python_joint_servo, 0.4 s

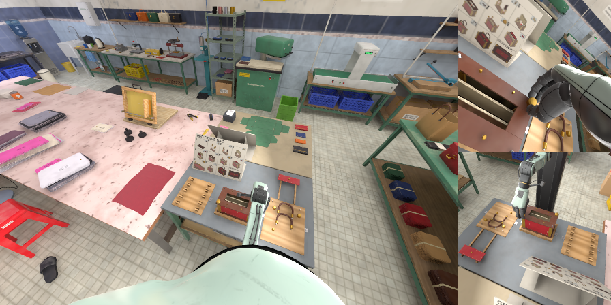R joints -6 1 103 -1 -67 2, 584 64 156, 0 0 -100, 100 6 0, 16, tips 19 38 148, 31 74 149, 8 73 149, -13 50 68. Torso joints 837. Base. Head 23 46. Camera 104 32 1011, 64 27 -72, 39 -92 0
arm.servo_j([-0.097, 0.019, 1.803, -0.024, -1.178, 0.040])
arm.gripper.move(0.016)
arm.move_thumb(0.019, 0.038, 0.148)
arm.move_index(0.031, 0.074, 0.149)
arm.move_middle(0.008, 0.073, 0.149)
arm.move_ring(-0.013, 0.050, 0.068)
torso.move(0.837)
base.move(0.000, 0.000, 0.000)
head.move(0.401, 0.798)

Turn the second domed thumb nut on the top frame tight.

arm.servo_j([-0.244, 0.046, 1.773, -0.390, -1.297, 0.653])
arm.gripper.move(0.001)
arm.move_thumb(0.021, 0.050, 0.145)
arm.move_index(0.029, 0.068, 0.148)
arm.move_middle(0.008, 0.069, 0.148)
arm.move_ring(-0.013, 0.052, 0.068)
